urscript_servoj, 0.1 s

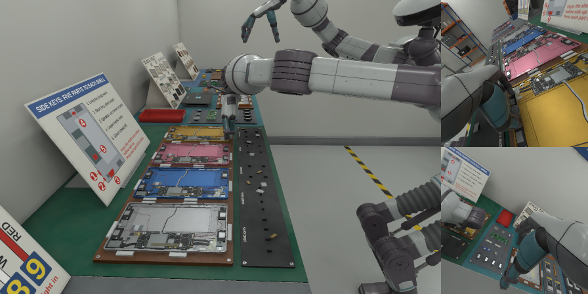R joints 141 74 -65 111 86 -95 35, 649 -418 360, 0 0 -100, 100 0 0, 119, tips 21 -14 152, 30 130 154, 6 130 155. L joints 132 -3 -105 68 90 -115 167, 777 -116 5, 4 2 -100, 14 -99 -2, 17, tips 24 -31 134, 26 -83 136, 9 -54 81. Torso joints 273. Base. Camera 693 970 444, 9 -91 -41, -100 -10 -1
servoj([2.4552, 1.2997, -1.1293, 1.9406, 1.4939, -1.6611, 0.6143]) # right
rq_move(0) # right
set_thumb([0.021, -0.014, 0.152]) # right
set_index([0.030, 0.130, 0.154]) # right
set_middle([0.006, 0.130, 0.155]) # right
servoj([2.3066, -0.0479, -1.8292, 1.1904, 1.5728, -2.0033, 2.9119]) # left
rq_move(218) # left
set_thumb([0.024, -0.031, 0.134]) # left
set_index([0.026, -0.083, 0.136]) # left
set_middle([0.009, -0.054, 0.081]) # left
set_torso([0.273])
set_base([0.000, 0.000, 0.0000])

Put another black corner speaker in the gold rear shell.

servoj([2.3053, -0.0485, -1.8297, 1.1893, 1.5719, -2.0019, 2.9114]) # left
rq_move(222) # left
set_thumb([0.024, -0.032, 0.134]) # left
set_index([0.026, -0.082, 0.136]) # left
set_middle([0.009, -0.054, 0.080]) # left
set_base([0.000, 0.000, 0.0002])
